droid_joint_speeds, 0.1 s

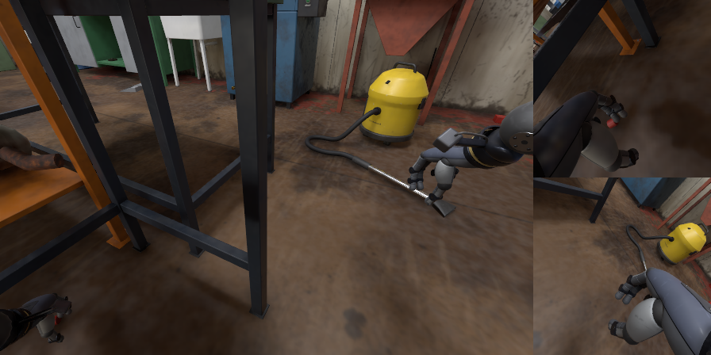R joints 129 71 -118 110 83 -64 38, 537 -344 421, 1 0 -100, 100 4 1, 32, tips 15 23 124, 24 71 126, 6 71 125, -10 41 66, -22 40 59. L joints 72 90 -115 106 23 -34 89, 408 521 94, 0 0 -100, -89 -45 0, 52, tips 15 -13 124, 23 -80 125, 6 -80 125, -10 -40 66, -22 -39 60. Torso joints 10. Base. Head 0 35. Camera 138 0 739, 82 0 -57, 0 -100 0

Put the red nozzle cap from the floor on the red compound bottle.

[0.00, 0.00, 0.00, 0.00, 0.00, 0.00, 0.00, 0.66, 0.000, 0.000, 0.000, 0.000, 0.000, 0.000, 0.000, 0.000, 0.000, 0.000, 0.000, 0.000, 0.000, 0.000, 0.000, -0.12, -0.21, -0.03, -0.58, 0.07, 0.42, -0.01, 0.45, 0.000, 0.000, 0.000, 0.000, 0.000, 0.000, 0.000, 0.000, 0.000, 0.000, 0.000, 0.000, 0.000, 0.000, 0.000, 0.000, 0.000, 0.000, 0.00, 0.00, 0.00]
